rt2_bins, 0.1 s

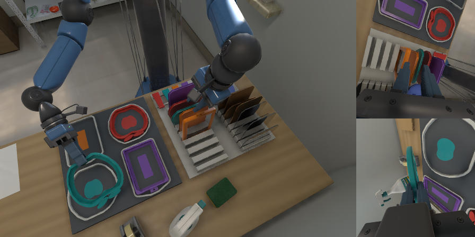R 646 -383 161, 79 30 -54, -52 -14 -84, 11. L 607 -3 263, -19 -30 -94, -93 -25 27, 26. Base. Camera 901 -142 741, -47 14 -87, 29 96 0

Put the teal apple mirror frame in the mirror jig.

0 131 121 123 125 132 118 255 129 132 123 144 116 119 184 128 128 128
